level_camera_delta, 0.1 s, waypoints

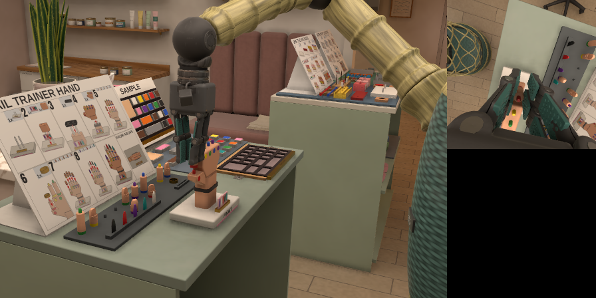R -62 315 952, -3 100 -9, -92 1 40, 16. Camera 481, 1 30 95, 100 -2 0

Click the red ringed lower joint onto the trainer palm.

R501501501499501499484
